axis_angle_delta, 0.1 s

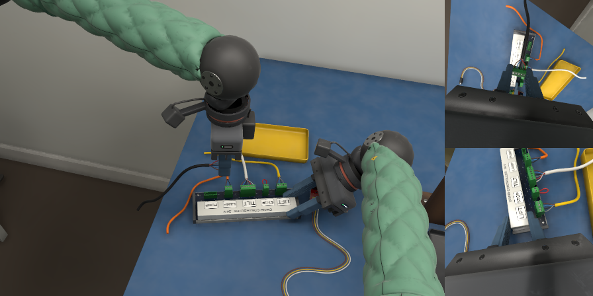R 822 179 29, -66 26 -70, 36 93 1, 34. L 696 235 163, -1 1 -100, 41 91 0, 25. Camera 496 -177 728, 28 59 -75, 91 -42 1

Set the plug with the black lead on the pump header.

right position: 0.0 0.0 0.0; rotation: 0.74 0.45 -0.50 0.2; gripper: 0.1
left position: -0.2 0.7 -0.1; rotation: -0.01 0.00 -1.00 10.0; gripper: 0.0
